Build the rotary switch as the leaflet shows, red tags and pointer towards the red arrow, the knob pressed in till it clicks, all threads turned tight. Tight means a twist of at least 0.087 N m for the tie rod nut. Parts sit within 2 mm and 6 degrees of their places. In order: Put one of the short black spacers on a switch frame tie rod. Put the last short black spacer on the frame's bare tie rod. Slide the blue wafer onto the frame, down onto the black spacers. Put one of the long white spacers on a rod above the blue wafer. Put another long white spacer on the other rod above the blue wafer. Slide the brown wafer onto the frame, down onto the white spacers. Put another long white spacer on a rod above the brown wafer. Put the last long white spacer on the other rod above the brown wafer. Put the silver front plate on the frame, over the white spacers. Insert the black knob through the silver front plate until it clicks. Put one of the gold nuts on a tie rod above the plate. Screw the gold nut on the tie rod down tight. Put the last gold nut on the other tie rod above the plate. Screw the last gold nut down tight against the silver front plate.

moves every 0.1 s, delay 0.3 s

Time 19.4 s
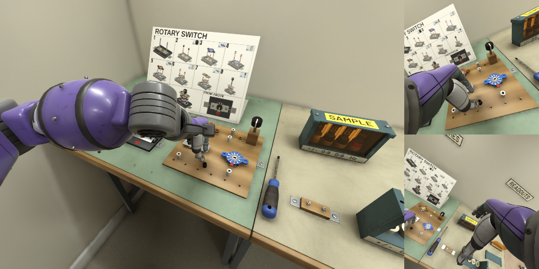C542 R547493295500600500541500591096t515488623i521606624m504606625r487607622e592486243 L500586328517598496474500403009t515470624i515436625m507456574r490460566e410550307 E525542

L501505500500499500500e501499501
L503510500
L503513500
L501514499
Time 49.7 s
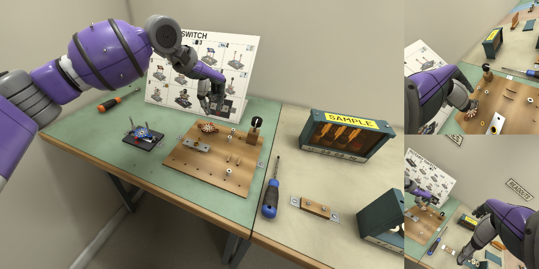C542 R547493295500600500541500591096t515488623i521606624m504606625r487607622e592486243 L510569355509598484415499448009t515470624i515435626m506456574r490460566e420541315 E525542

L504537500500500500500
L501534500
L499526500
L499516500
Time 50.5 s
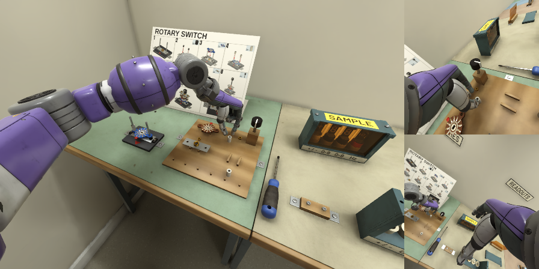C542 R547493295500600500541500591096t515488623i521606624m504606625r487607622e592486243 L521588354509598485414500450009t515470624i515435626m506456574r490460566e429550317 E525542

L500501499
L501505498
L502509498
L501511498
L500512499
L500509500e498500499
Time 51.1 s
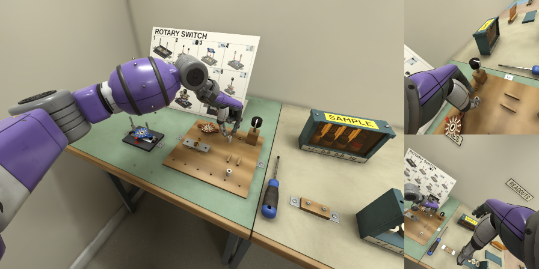C542 R547493295500600500541500591096t515488623i521606624m504606625r487607622e592486243 L521588354509598485414500450009t515470624i515435626m506456574r490460566e429550317 E525542

L500506500
hold
L500501500
hold
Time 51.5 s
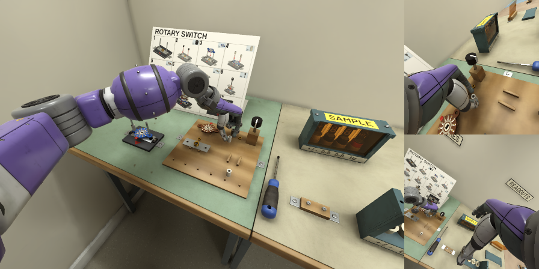C542 R547493295500600500541500591096t515488623i521606624m504606625r487607622e592486243 L521594353509598485413500450009t515470624i515435626m506456574r490460566e429552317 E525542

hold
Lt500497500i501505500
Lt500496500i501506500
Li501506500
Lt500497500
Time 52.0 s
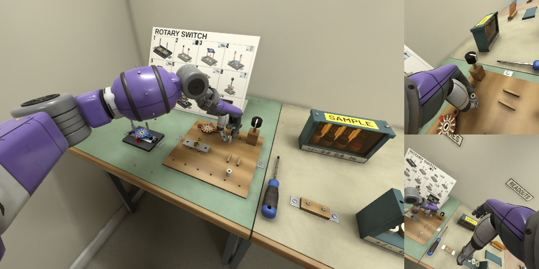C542 R547493295500600500541500591096t515488623i521606624m504606625r487607622e592486243 L521594354509598485414500450009t515470624i515435626m506456574r490460566e429552317 E525542

hold
Lt500497499i500505498m500500499
Lt500493498i501510497m500500497r500500497
Lt500495499i501507498
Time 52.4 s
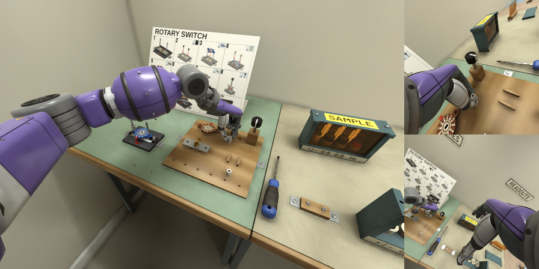C542 R547493295500600500541500591096t515488623i521606624m504606625r487607622e592486243 L521594354509598485414500450003t516467624i516441626m506456574r490460566e429552317 E525542

L500497500m500500497r500500497
L499488500t500494498m500500497r500500497
L491479500500499500500t500493498i500506498m500500497r500500497
L473473501500498500500m500500497
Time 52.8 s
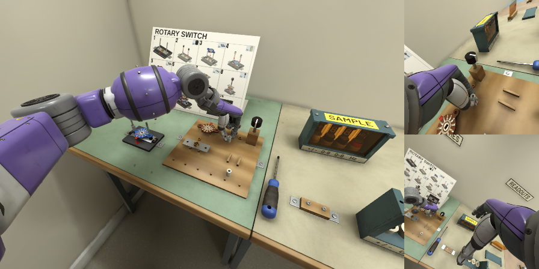C542 R547493295500600500541500591096t515488623i521606624m504606625r487607622e592486243 L521594354509598485414500450001t515466624i516443625m506456572r490460564e429552317 E525542

L454471501500496500500t501493498i501507498m500500497r500499497
L438474502500495500500t501492498i501508498m500500497
L431479501500495500500t501491497i502509497m500500497r500499498
L428481502500495500500t501490497i502510497m500500497r500499498
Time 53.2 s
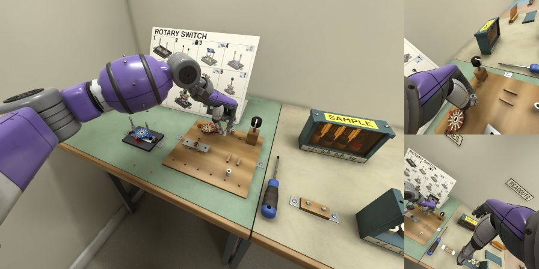C542 R547493295500600500541500591096t515488623i521606624m504606625r487607622e592486243 L514585354509599485415500448001t515466624i516443625m506456568r490460560e425549316 E525542

L430482501499495500500t501489497i502511496m500500497
L429482502499495500500m500499498
L433485501499495500500r500499499
L444490501499496500500t501490497i501510496m500499499
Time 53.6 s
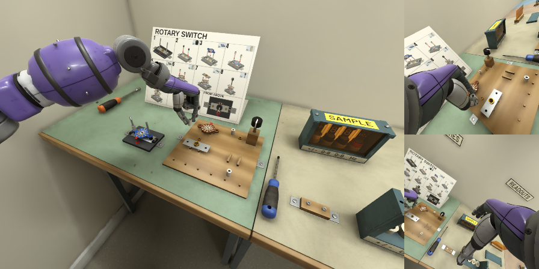C542 R547493295500600500541500591096t515488623i521606624m504606625r487607622e593486243 L490577354510599487418501442001t515466624i517444626m506456565r490458558e405542305 E525542

L458497501499497501500t501491497i501509497
L477506501500498501500i501508497
L490511501t501490497i502509497
Lt501489497i502510497
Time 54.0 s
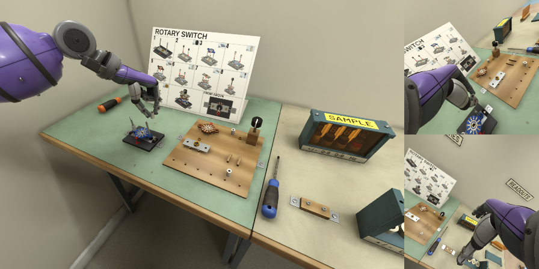C542 R547493295500600500541500591096t515488623i521606624m504606625r487607622e593486243 L461571354512598487423501436001t515466624i516444625m506455563r490457556e390535291 E525542

Li502511496
hold
Lt501491497i501510496
L500501500500500499500t501492497i501508497
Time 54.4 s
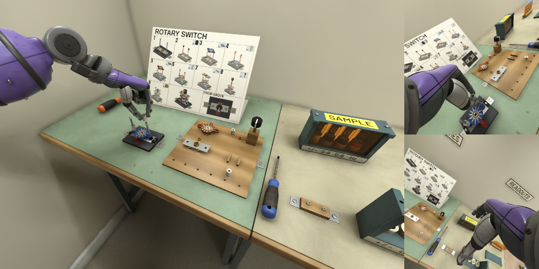C542 R547493295500600500541500591096t515488623i521606624m504606625r487607622e592486243 L456573354511598487424500435001t515465624i517443626m506455563r490457556e388533287 E525542

L500501499500500496500
L500502499500500495500t501490497i502510497
Lt501489497
L500502500i501511496
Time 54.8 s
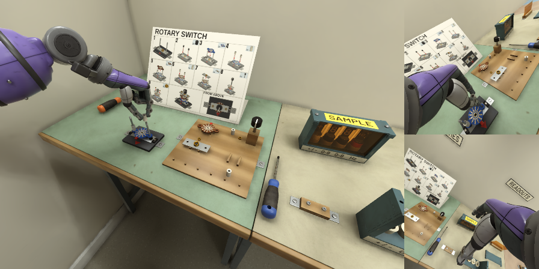C542 R547493295500600500541500591096t515488623i521606624m504606625r487607622e592486243 L457574354512598487424501435001t515466624i516443625m506455563r490457556e388533287 E525542

L500503500
L500504500
L500504500
L500504500
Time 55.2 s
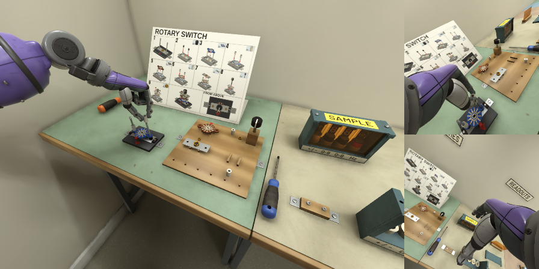C542 R547493295500600500541500591096t515488623i521606624m504606625r487607622e592486243 L457574354516598487424504435001t516465624i516443626m506455563r490457556e387533286 E525542

L500504500
L500503500
hold
hold
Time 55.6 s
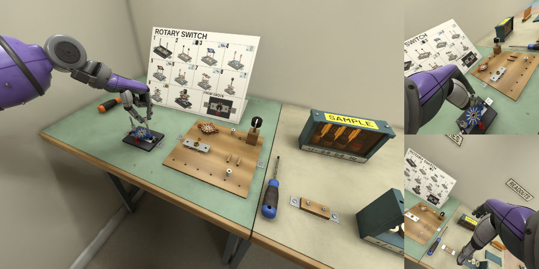C542 R547493295500600500541500591096t515488623i521606624m504606625r487607622e592486243 L457576354516598487424504435001t515465624i516444625m507455563r490457556e387533286 E525542

hold
L500507500t501490497i502509497
L500515500t500492498i501508498
L500523500t500493498i501507498
L500526500t500494499i500506498m500500501
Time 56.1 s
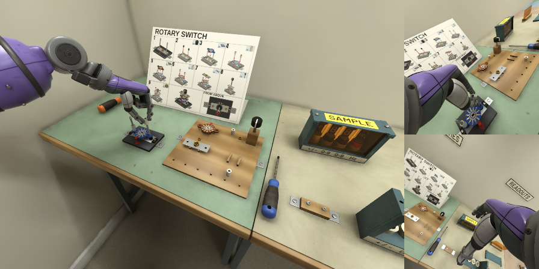C542 R547493295500600500541500591096t515488623i521606624m504606625r487607622e592486243 L457577354516598487424504435001t515465624i516444625m507455563r490457556e387533286 E525542

L500521500t501495499i501506498m500501502r500500501
L500513500t501496499i501505498m500501503r500501502
L500507499t501496499i501504499m500501503r500501503
Lt500497499i500503499m500500503r500501503
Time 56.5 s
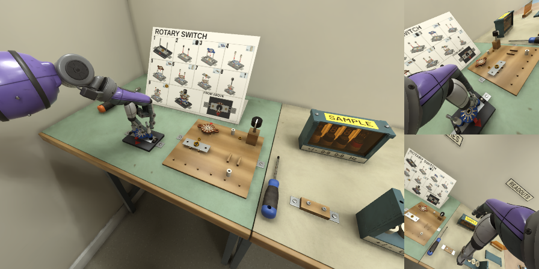C542 R547493295500600500541500591096t515488623i521606624m504606625r487607622e592486243 L457586354516598487424504435002t515466624i516443626m507455563r490457556e387534286 E525542

hold
L500500500t500496499i500504499m500500502
Lt500497499
Lt500499500i500501500m500500499
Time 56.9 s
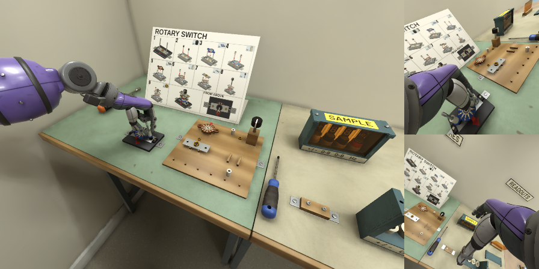C542 R547493295500600500541500591096t515488623i521606624m504606625r487607622e592486243 L457589354516598487424504435001t515466624i516443626m507456567r490458559e387535286 E525542

L500501500t500501500i500499500m500500499
Lt500502500i500499500
Lt500502500i500498500
Lt500503500i499497500
Lt500505500i499493500m500500501
Lt500510500i499488499m500501503r500501503
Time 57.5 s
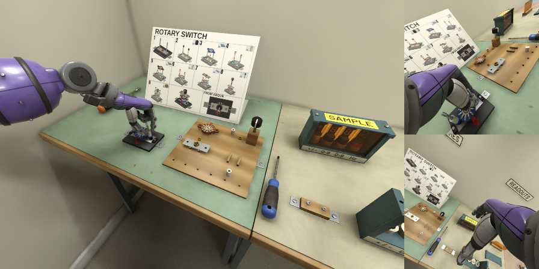C542 R547493295500600500541500591096t515488623i521606624m504606625r487607622e592486243 L457589354516598487424504435003t515467624i516442626m507456567r490458560e387535286 E525542

Lt500515500i500484499m500502504r500501505
Lt500518500i500482500m500501504r500501505
Li500486500
Lt500507500m500499503r500500502
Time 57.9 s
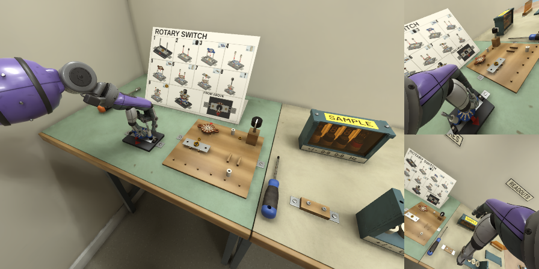C542 R547493295500600500541500591096t515488623i521606624m504606625r487607622e592486243 L457589354516598487424504435011t515472624i515435626m507456568r490459560e387535286 E525542

hold
hold
hold
hold
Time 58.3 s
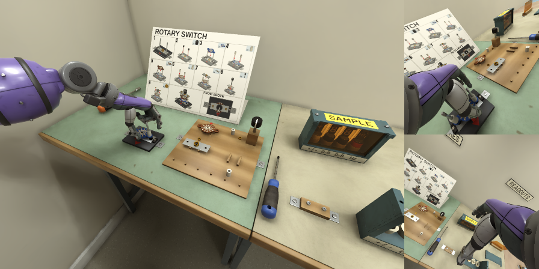C542 R547493295500600500541500591096t515488623i521606624m504606625r487607622e592486243 L457589354516598487424504435037t515489624i515417625m507457572r490460565e387535286 E525542

L500499500
L500498500
L500497500
L501491500500499500500
L504485501500496500500
L517483504501486502500
L531486506502474504500
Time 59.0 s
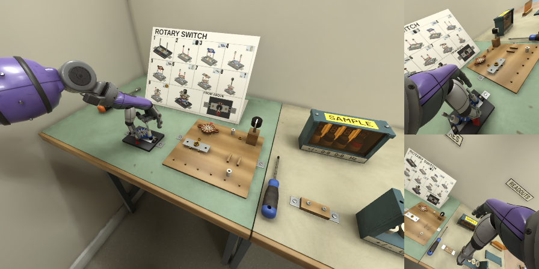C542 R547493295500600500541500591096t515488623i521606624m504606625r487607622e592486243 L457588354516598487424504435038t515490625i515416625m507456574r490459566e387535286 E525542

L540492508502468504500e515510521
L542498509502466504500e524513530
L543501511502464505500
L547503512502460506500
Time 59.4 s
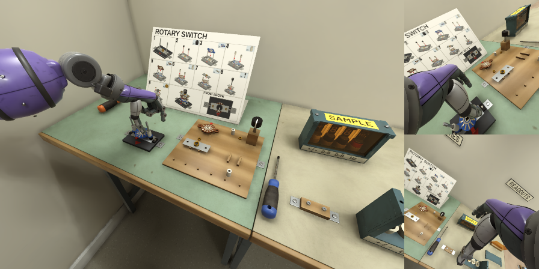C542 R547493295500600500541500591096t515488623i521606624m504606625r487607622e593486243 L463582356515598491438502422038t515490625i515416625m507456574r490459566e388535288 E525542

L549503513501457506500
L550503513500457506500e584517547
L548506511499460506500
L543510510498464506500
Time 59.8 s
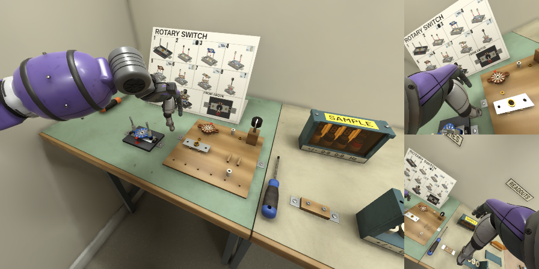C542 R547493295500600500541500591096t515488623i521606624m504606625r487607622e593486243 L481582360510599500484501401038t515490625i515416625m507456574r490459566e404543304 E525542

L532513507498473504500
L517515503499485503500
L505512501
hold
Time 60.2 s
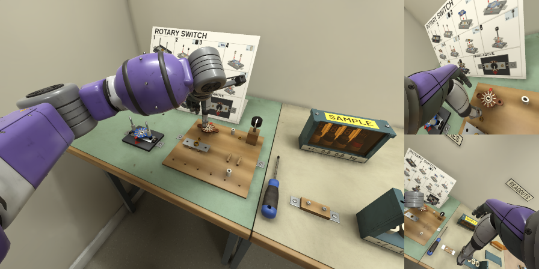C542 R547493295500600500541500591096t515488623i521606624m504606625r487607622e592486243 L500584366502600502540501408038t515490625i515416625m507456574r490459566e437548320 E525542

L500502500500500500500
hold
hold
L499503500
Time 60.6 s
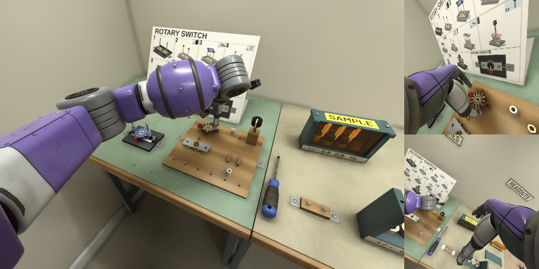C542 R547493295500600500541500591096t515488623i521606624m504606625r487607622e592486243 L504588366499600501552502414038t515490625i515416625m507456574r490459566e447550321 E525542

L499507500
L500512500
L500514500
L500513500
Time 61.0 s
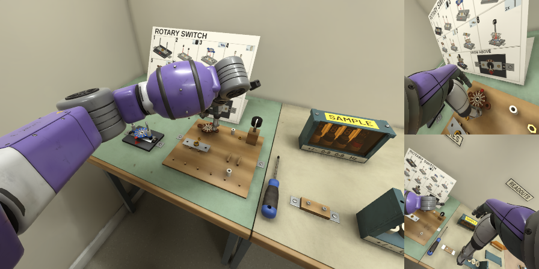C542 R547493295500600500541500591096t515488623i521606624m504606625r487607622e592486243 L504589366499600501552502414038t515490625i515416625m507456574r490459566e446551321 E525542

L500510500
L500507500
L500505500
L500503500
